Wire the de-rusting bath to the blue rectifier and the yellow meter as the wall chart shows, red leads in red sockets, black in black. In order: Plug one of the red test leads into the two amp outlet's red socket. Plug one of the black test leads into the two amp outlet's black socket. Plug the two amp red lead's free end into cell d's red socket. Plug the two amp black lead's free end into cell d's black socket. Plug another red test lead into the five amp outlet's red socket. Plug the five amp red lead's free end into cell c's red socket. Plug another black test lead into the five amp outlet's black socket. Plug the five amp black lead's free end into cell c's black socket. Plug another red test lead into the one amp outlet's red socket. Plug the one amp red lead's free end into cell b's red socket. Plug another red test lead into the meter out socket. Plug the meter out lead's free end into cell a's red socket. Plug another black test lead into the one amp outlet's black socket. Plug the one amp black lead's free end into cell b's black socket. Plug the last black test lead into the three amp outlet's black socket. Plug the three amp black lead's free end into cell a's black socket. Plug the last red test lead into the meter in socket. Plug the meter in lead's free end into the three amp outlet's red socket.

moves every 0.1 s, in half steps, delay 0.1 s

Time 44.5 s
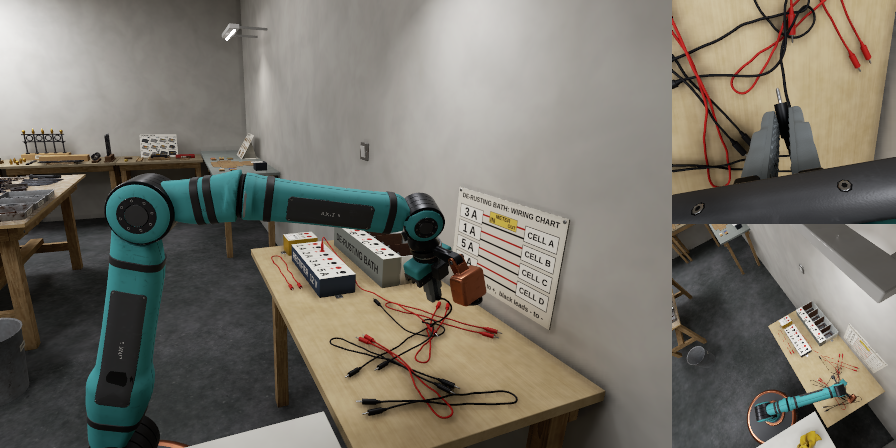C516 R564611467530592524575461553011

R577396408471484465500
R569378424470480464500
R556362447468478463500
R542350469468476460500
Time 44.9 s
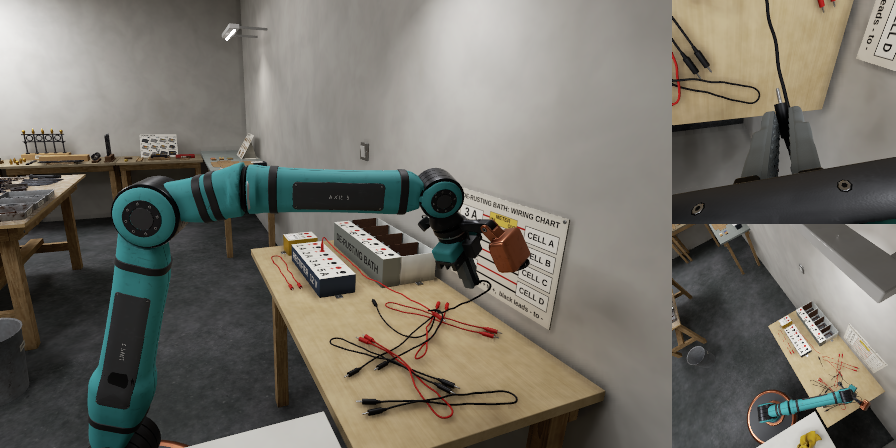C516 R577593453546588514561458567011

R526342492469474461500
R514338508470474464500
R506340522471476465500
R502342530471476465500
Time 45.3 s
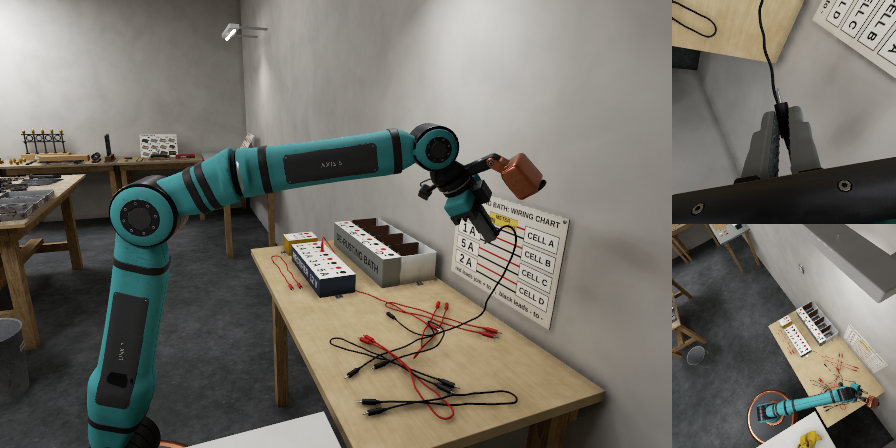C516 R582561452565575505537462585011

R500340533471478465500
R499340534471478465500
R499340534471480465500
R500340533470482464500
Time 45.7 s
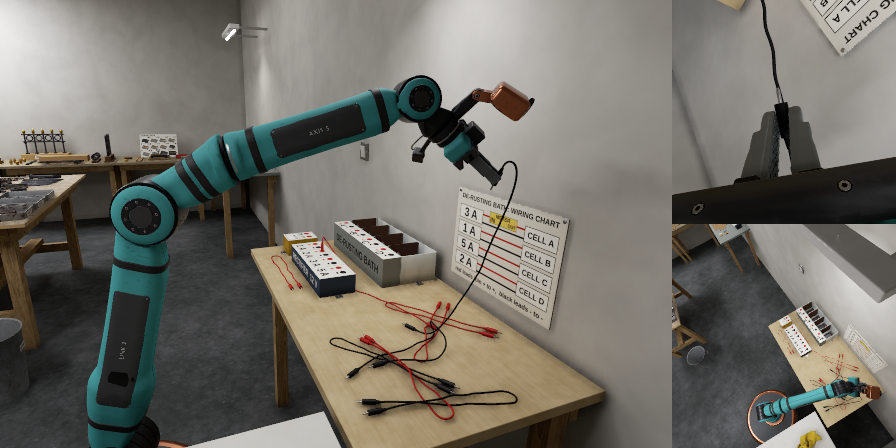C516 R582535457578563503519472594011

R499340534470484464500
R499342534471486465500
R497350530473488466500
R496368528475490470500
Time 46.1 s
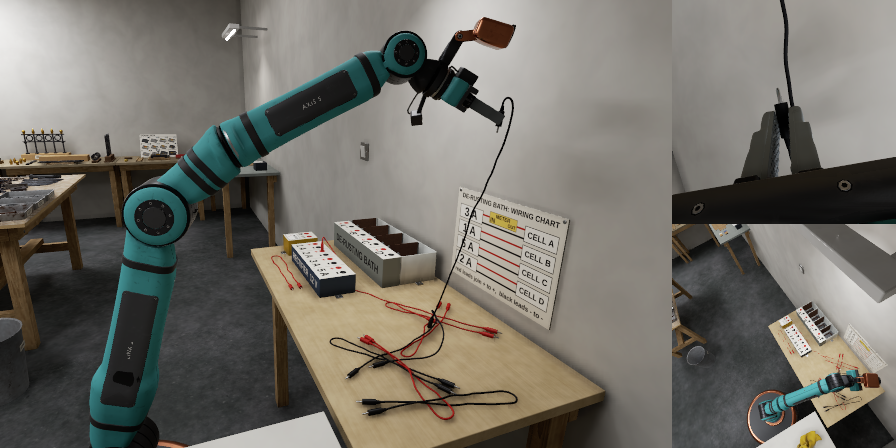C516 R582506463589545501505488599011

R498398522481492475500
R497426518488494483500
R499460512493498489500
hold
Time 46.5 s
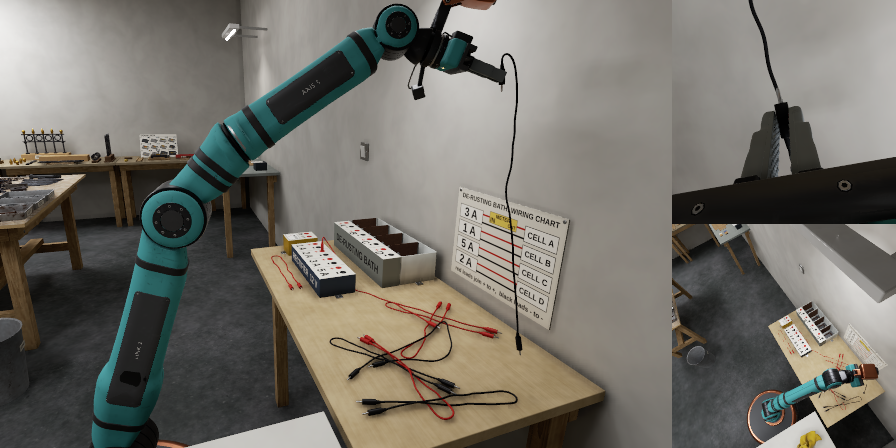C516 R582488466595532501500499600011

hold
hold
hold
hold
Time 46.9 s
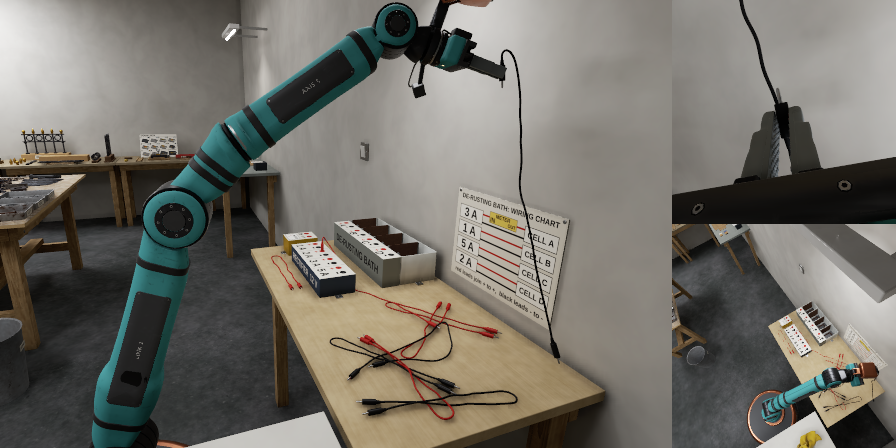C516 R582487466595531500500500600011

hold
hold
hold
hold
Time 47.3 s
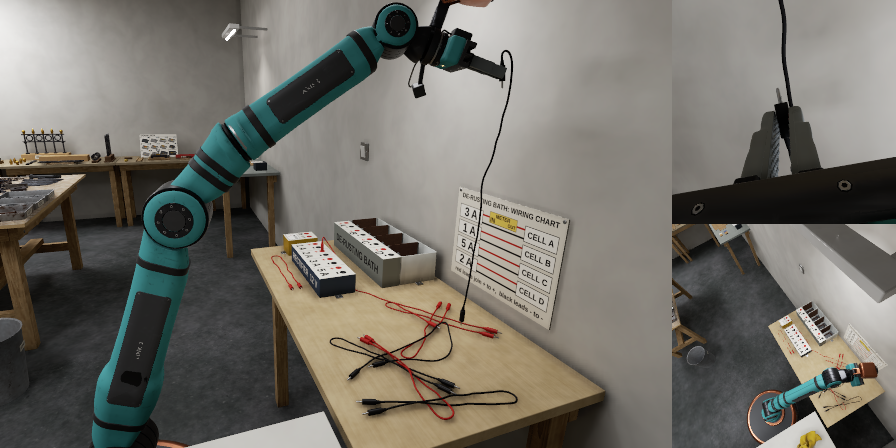C516 R582487466595531500500500600011

hold
hold
hold
hold
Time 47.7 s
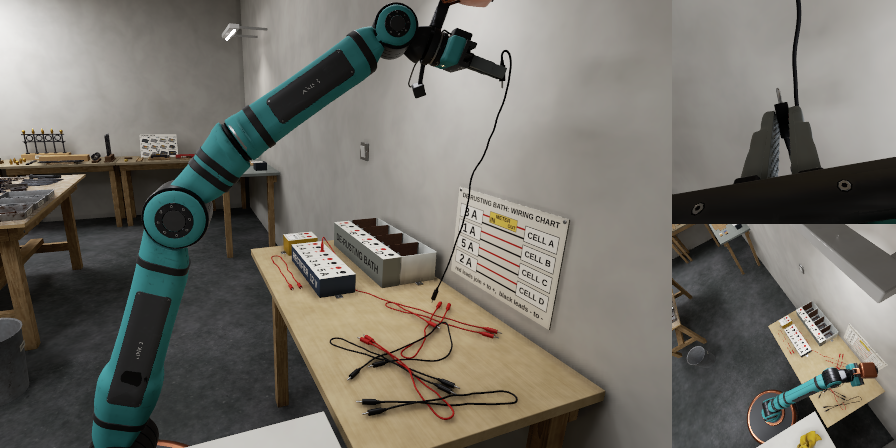C516 R582487466595531500500500600011

hold
hold
hold
hold
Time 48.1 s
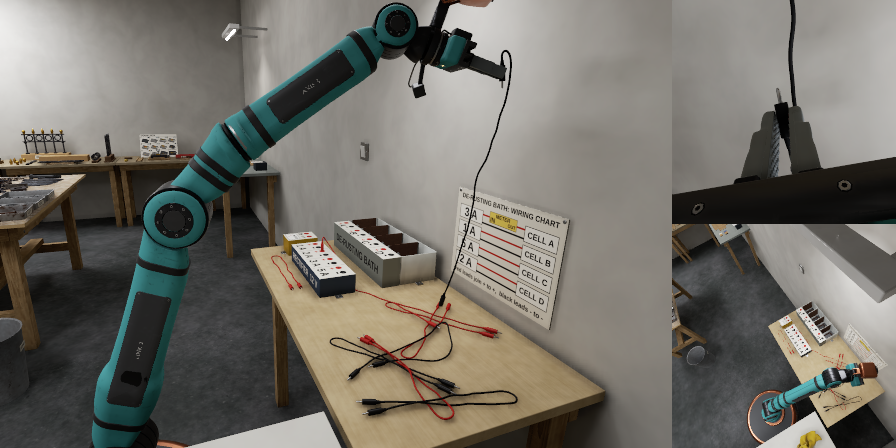C516 R582487466595531500500500600011

hold
hold
hold
hold
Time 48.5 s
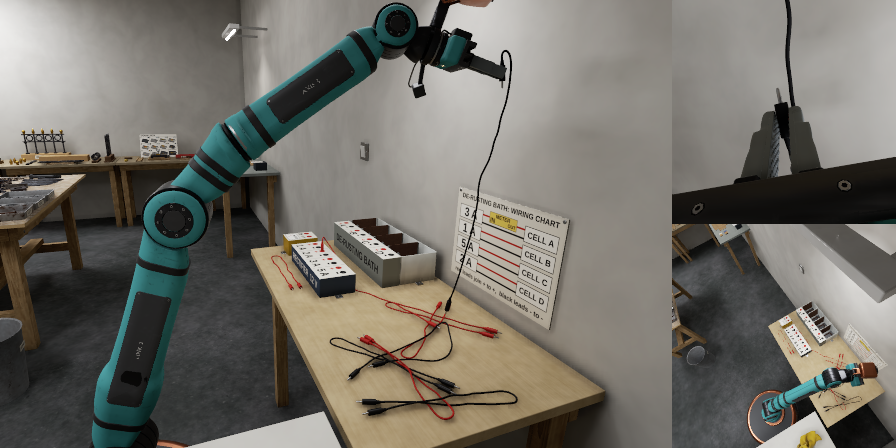C516 R582487466595531500500500600011

hold
hold
hold
hold
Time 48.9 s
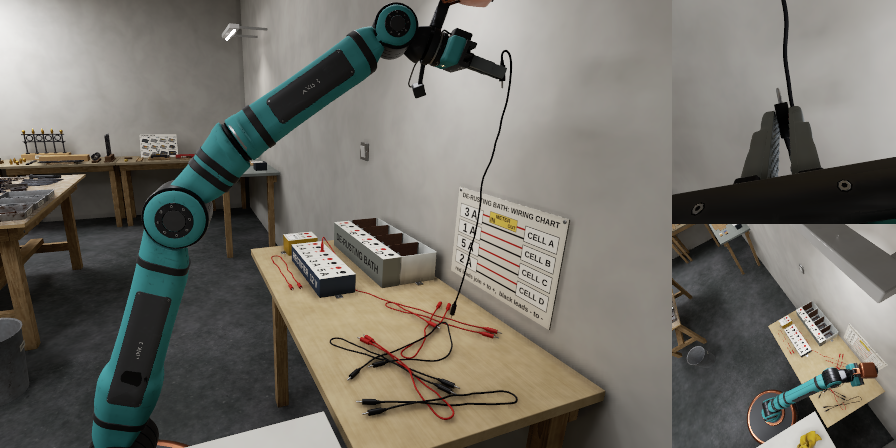C516 R582487466595531500500500600011

hold
hold
hold
hold
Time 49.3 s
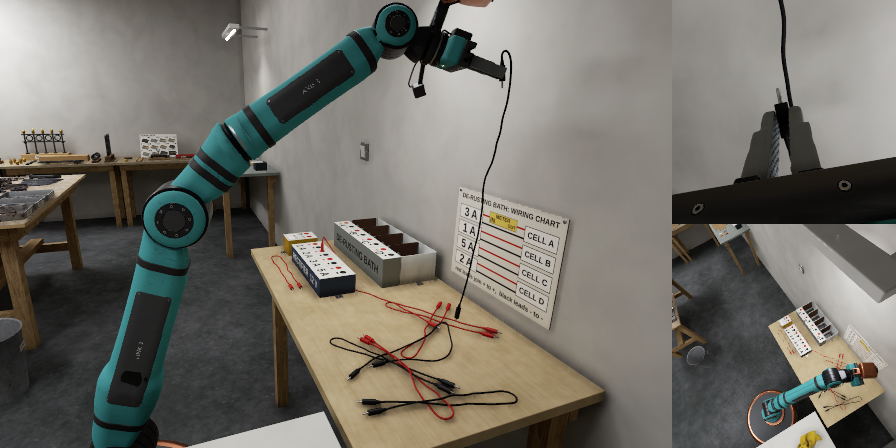C516 R582487466595531500500500600011

hold
hold
hold
hold
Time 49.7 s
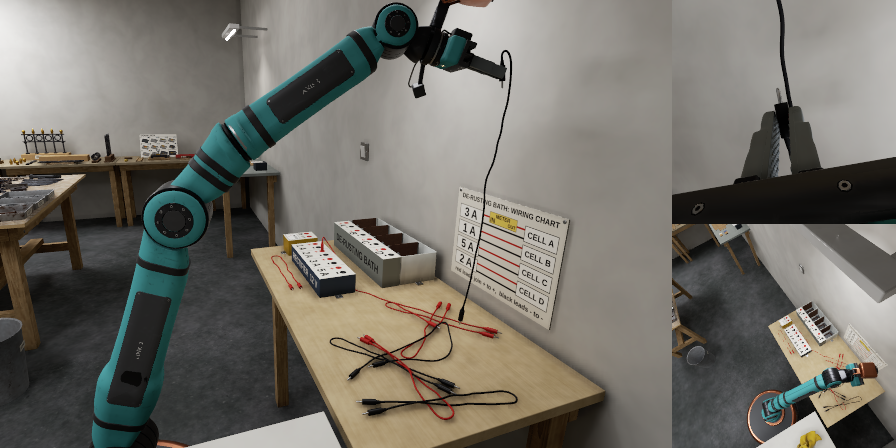C516 R582487466595531500500500600011

hold
hold
hold
hold
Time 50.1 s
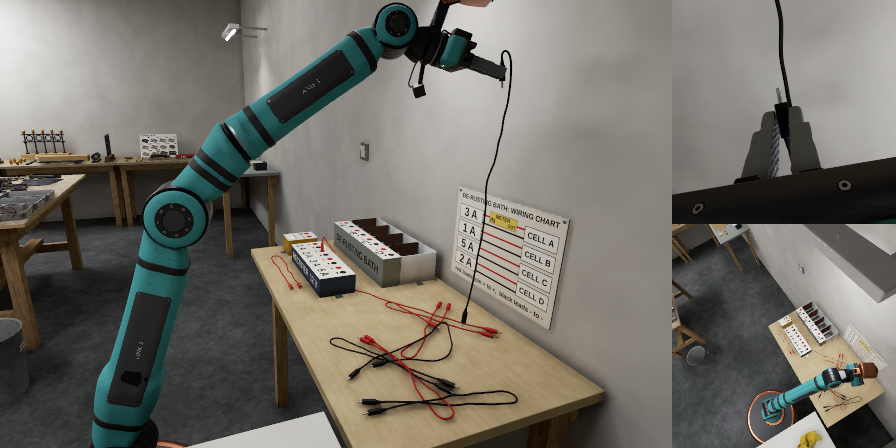C516 R582487466595531500500500600011

hold
hold
hold
hold
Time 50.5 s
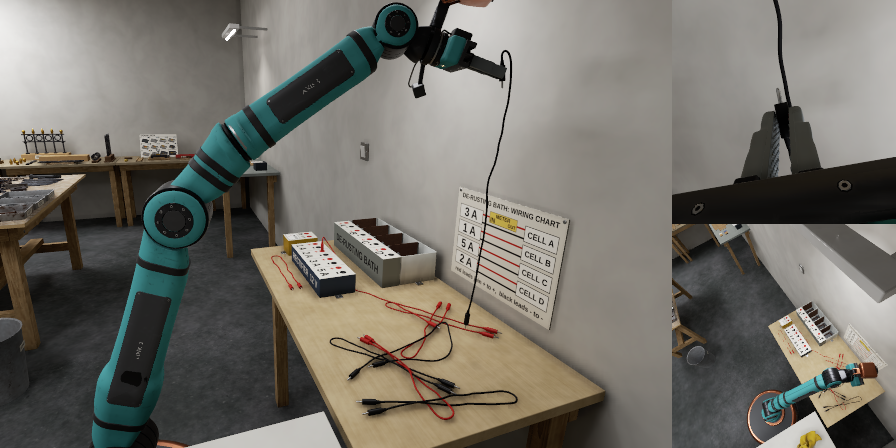C516 R582487466595531500500500600011

hold
hold
hold
hold
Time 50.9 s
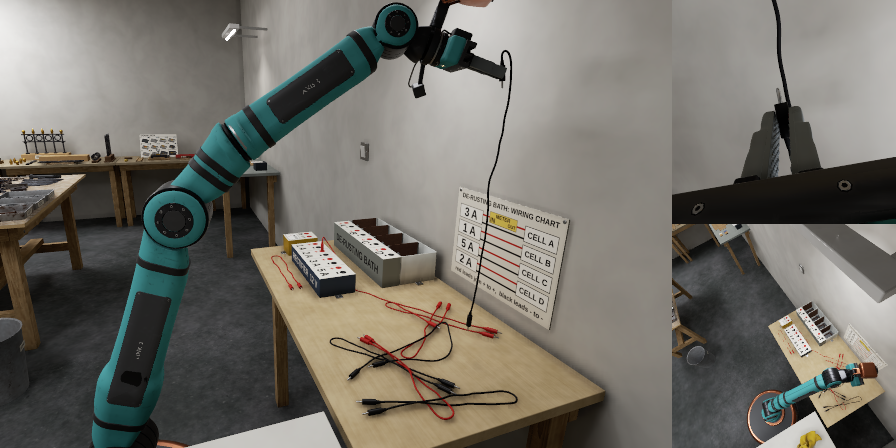C516 R582487466595531500500500600011

hold
hold
hold
hold
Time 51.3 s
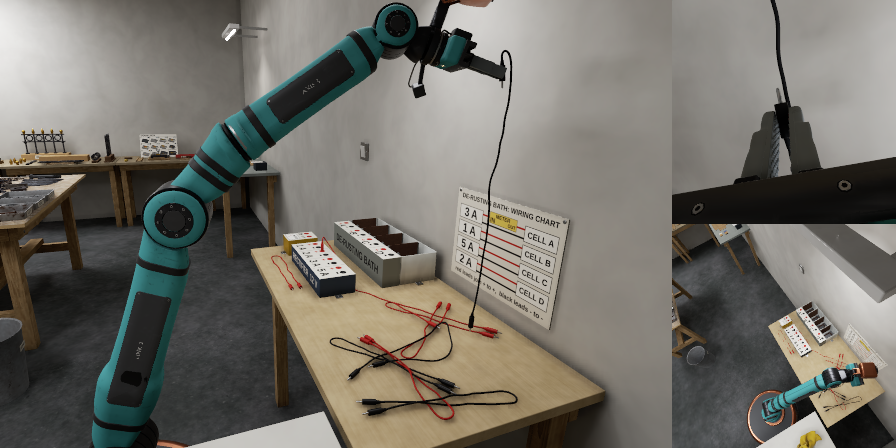C516 R582487466595531500500500600011

hold
hold
hold
hold
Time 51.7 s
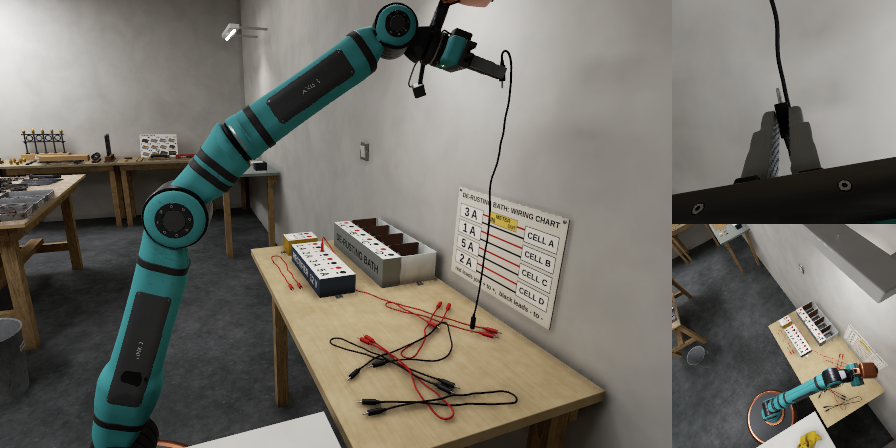C516 R582487466595531500500500600011

hold
hold
hold
hold
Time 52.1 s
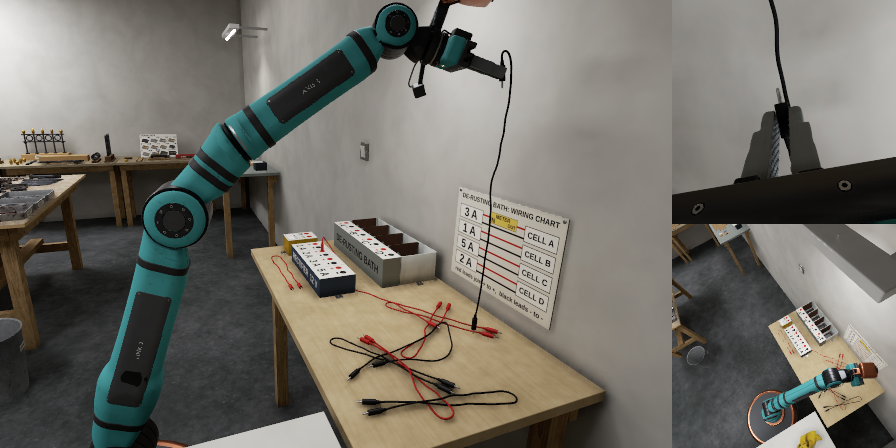C516 R582487466595531500500500600011

hold
hold
hold
hold
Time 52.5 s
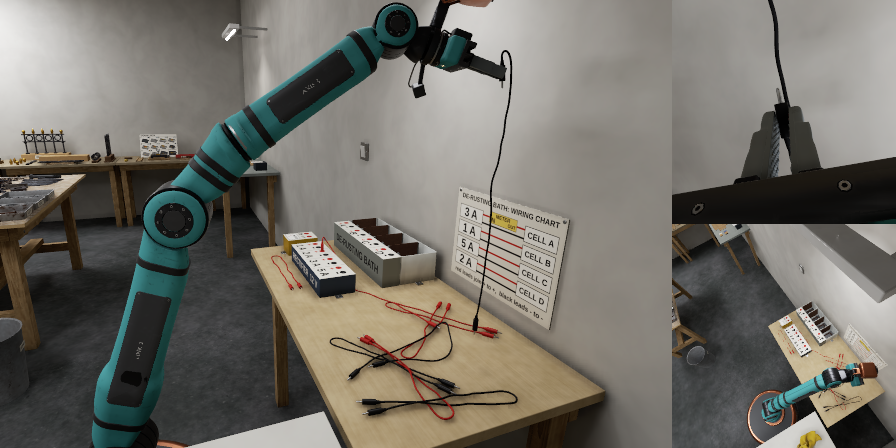C516 R582487466595531500500500600011

hold
hold
hold
hold
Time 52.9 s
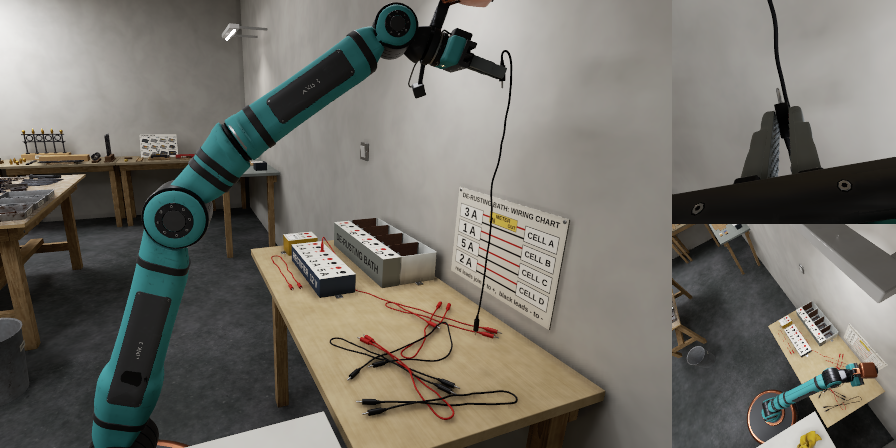C516 R582487466595531500500500600011

hold
hold
hold
hold
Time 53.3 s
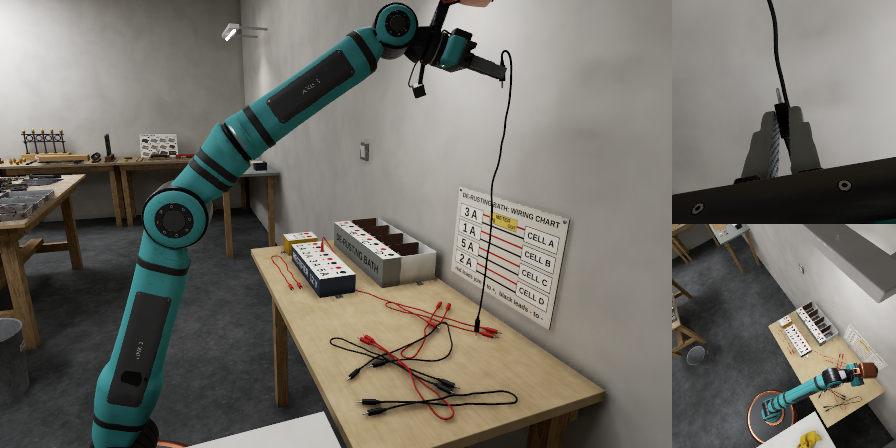C516 R582487466595531500500500600011

hold
hold
hold
hold
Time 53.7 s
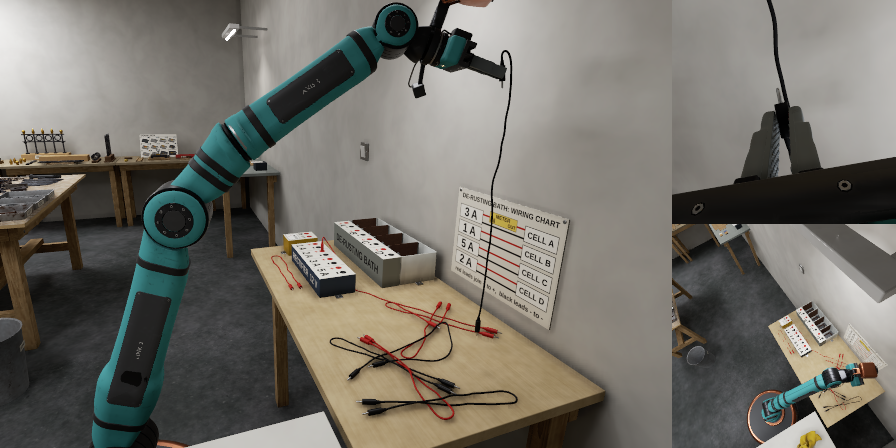C516 R582487466595531500500500600011

hold
hold
R477502507
R457508517
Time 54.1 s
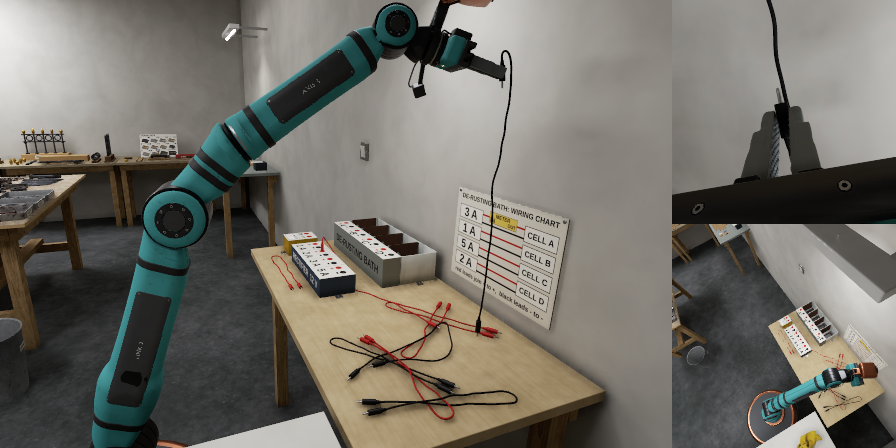C516 R582488467595531500500500600011

R439510523502500501500
R438514528500500503500
R441518527
R441518527
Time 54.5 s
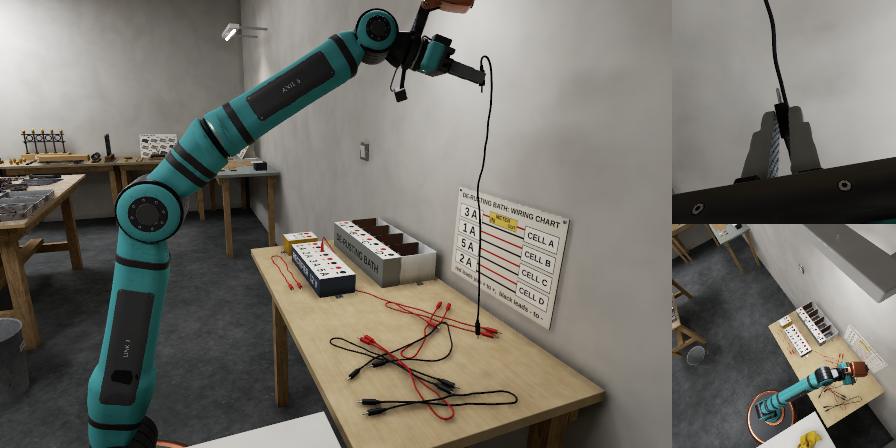C516 R572490471595532500500500600011

R438514528
R437516529
R436520534
R433526537502500501500
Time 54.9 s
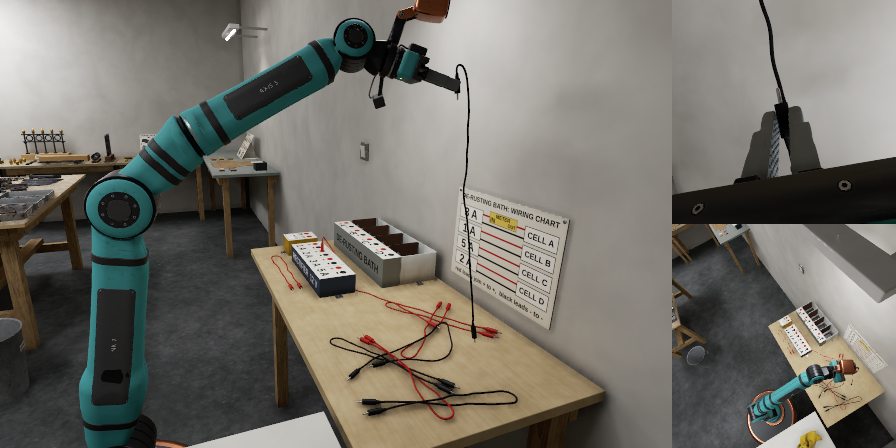C516 R562494476595532500500500600011

R429536546502498504500
R427546555504498505500
R429562569504498508500
R432576581504496511500
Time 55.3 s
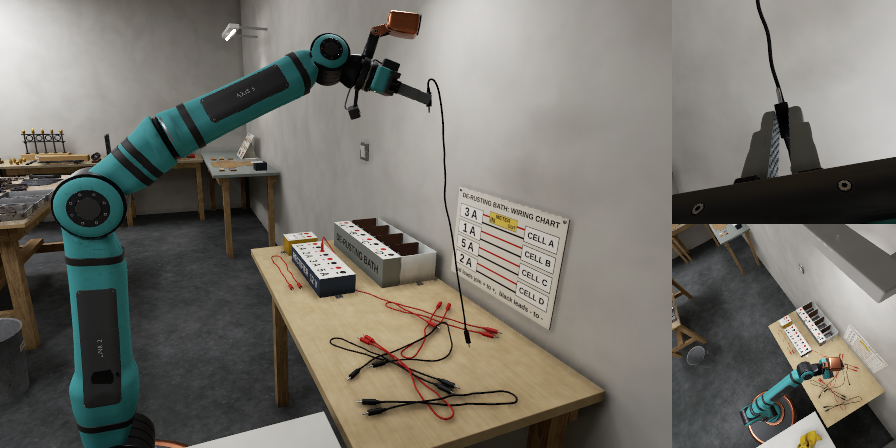C516 R547503487594534501499498600011

R435590591503496515500
R435596597503496515500
R438602599503498515500
R438602599502498514500
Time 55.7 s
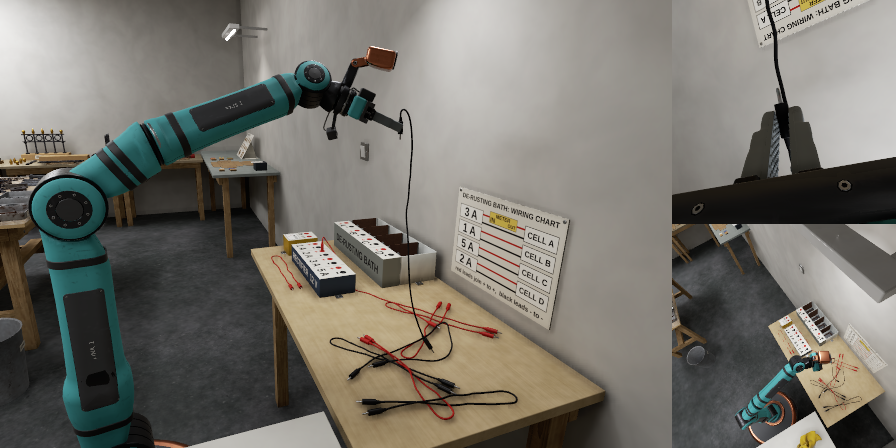C516 R537519502591541503498496600011

R438602599502498514500
R438600599500498513500
R440600597500498513500
R440600597499498512500
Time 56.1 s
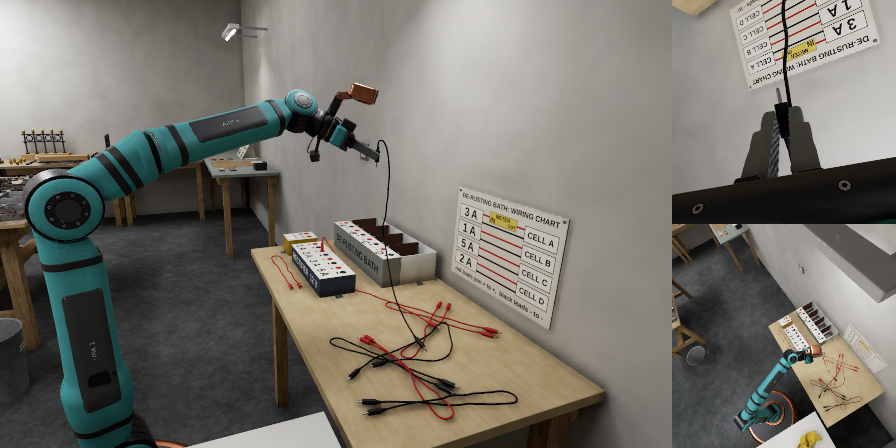C516 R526538521588548504498496600011

R440600597497498510500
R440600597497500508500
R440600597497500508500
R440600597496500505500
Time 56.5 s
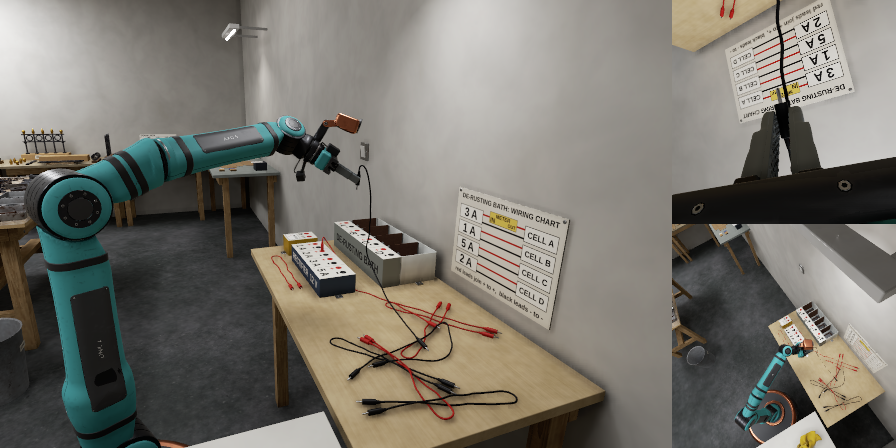C516 R515557540585553504498497600011

R441598596495500504500
R441598596495500504500
R441598596496500502500
R441596596496500499500
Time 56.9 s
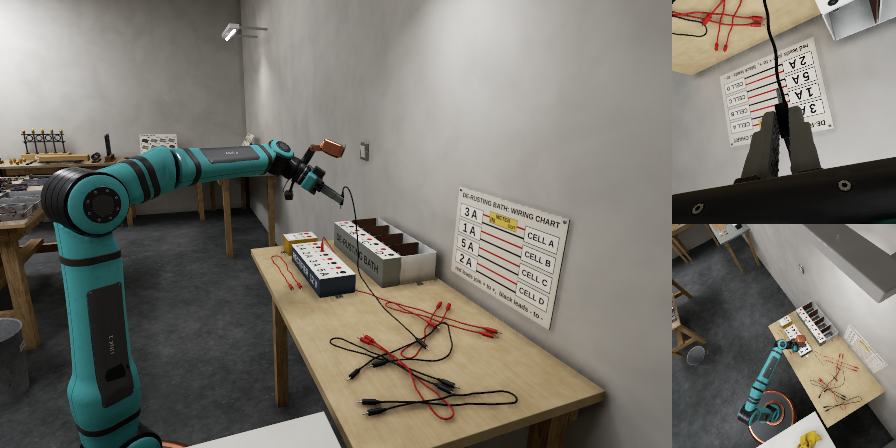C516 R504576558584555501498501600011

R442596597494500498500
R443594600495500496500
R443590603496502495500
R444584608501500493500
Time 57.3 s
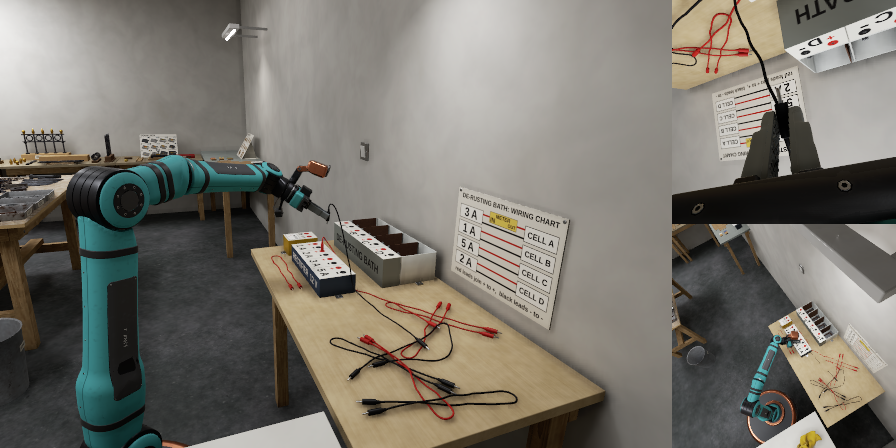C516 R491597580585552499499504600011

R446576615502500491500
R452568617503500490500
R469568612506500489500
R492572598506500489500
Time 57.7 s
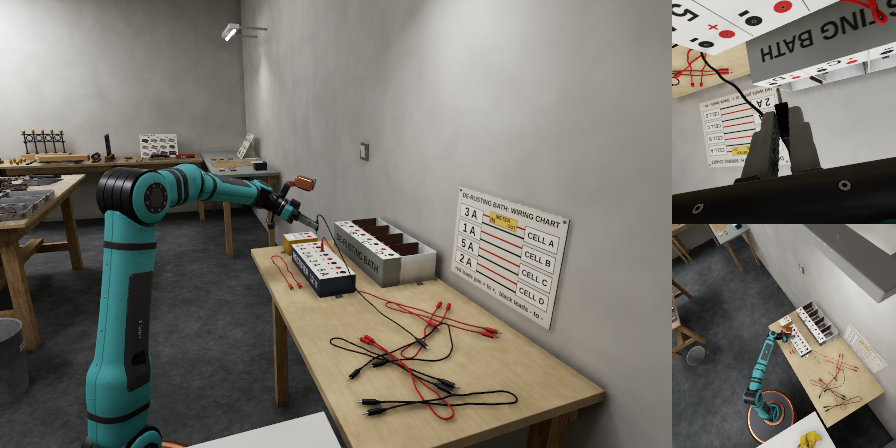C516 R483610599588548499499503600011

R524574567506500492500
R547572534
R551558509
R541540499
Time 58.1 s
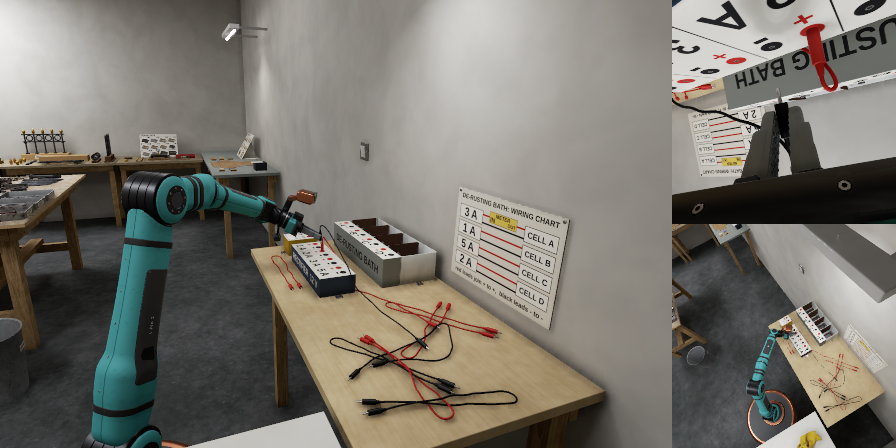C516 R488624611590544500500500600011

R522520497
hold
R501498498
hold
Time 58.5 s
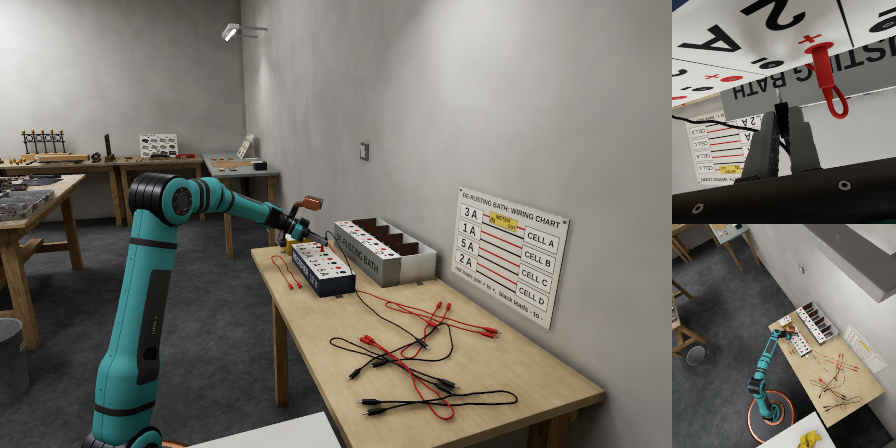C516 R492628611590544500499500600011

hold
hold
hold
R502496494
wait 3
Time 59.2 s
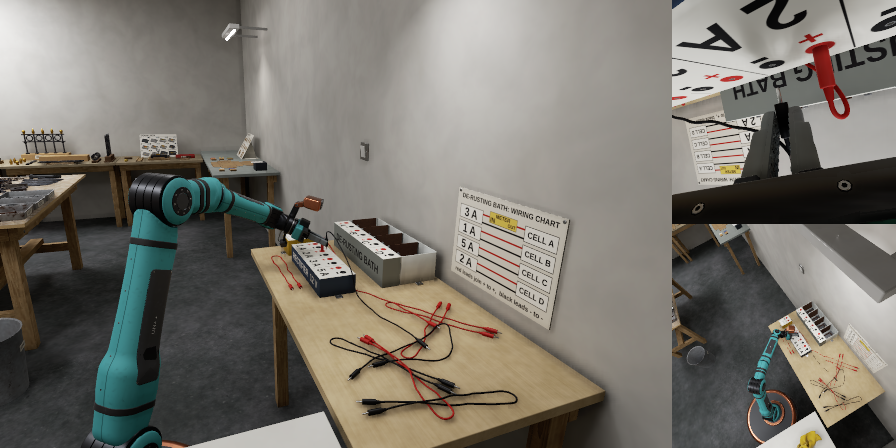C516 R493628611590544500500500600011

hold
R497504498501498498500
R494512498501498496500
R494516498
R497516498
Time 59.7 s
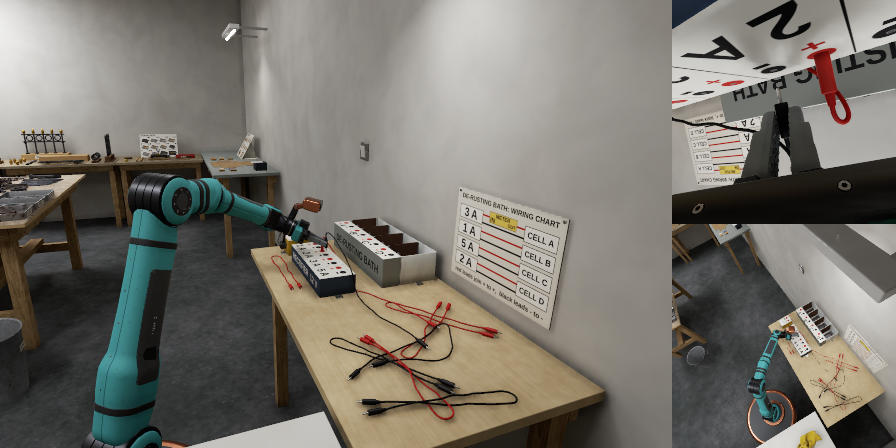C516 R492630611591542501499500600011

R498514496
R500512497
R500508497
R500506497
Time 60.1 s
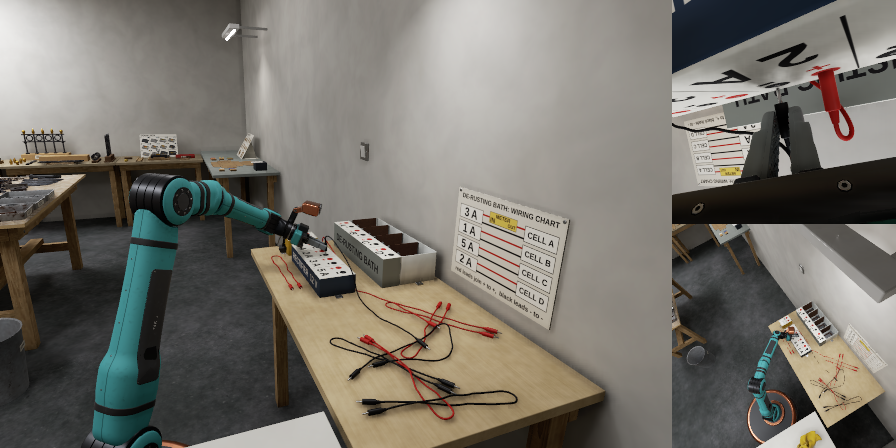C516 R492633611591542501499500600011

hold
hold
hold
R500498497
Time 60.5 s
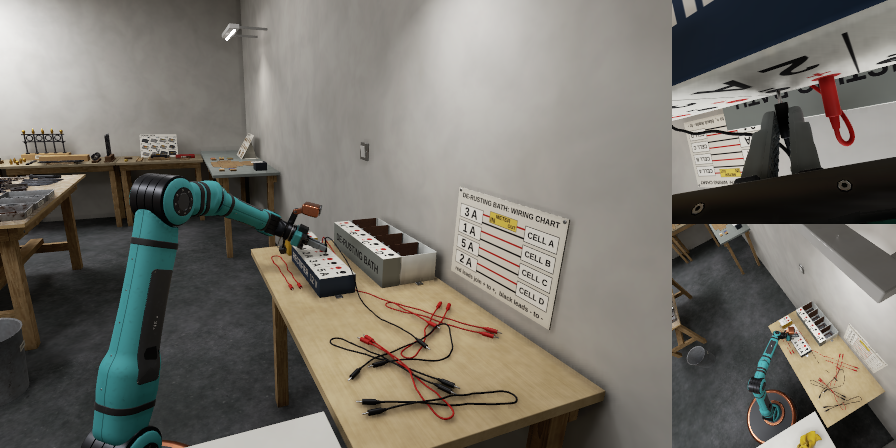C516 R492634611591542501498500600011

hold
hold
hold
R500504497
